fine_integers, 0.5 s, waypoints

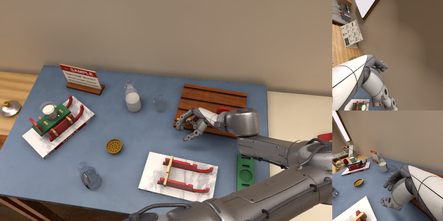R 525 -352 96, -20 69 -70, 96 26 -2, 28, tips 15 29 134, 26 73 136, 7 73 135, -11 44 71. L 551 348 654, 58 -80 -17, -72 -60 35, 104, tips 9 10 133, 25 -112 135, 6 -113 135, -11 -113 131. Camera 28 -282 996, 55 -2 -83, -11 -99 -5
52484,-35200,9562,-14840,-19274,-6060,2780,1496,2870,13423,2566,7269,13575,671,7271,13526,-1094,4350,7142,55117,34801,65410,18593,-5505,13004,10370,877,987,13310,2492,-11248,13484,647,-11252,13532,-1140,-11326,13128

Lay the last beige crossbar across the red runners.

59750,-39342,7120,-20694,-15004,-8568,2753,1527,2861,13422,2564,7272,13573,669,7273,13523,-1093,4350,7151,55114,34804,65412,18585,-5511,13017,10370,877,987,13310,2492,-11248,13484,647,-11252,13532,-1140,-11326,13128
